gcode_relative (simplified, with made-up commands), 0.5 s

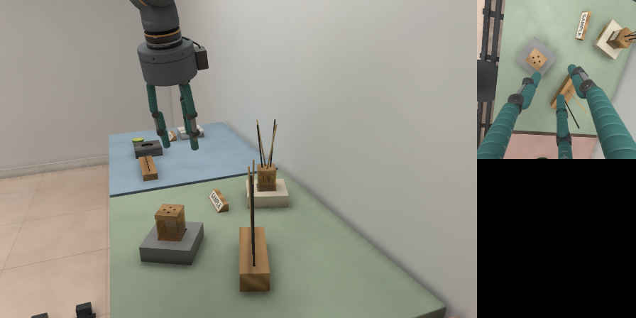R 525 349 284, 12 23 -96, 52 81 26, 56. Camera 418 -362 505, 29 89 -36, 95 -32 -3

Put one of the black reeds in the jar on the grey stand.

G91 G1 X85.5 Y-94.4 Z-10.8 A-10.2 B6.2 C-13.1 S24.5
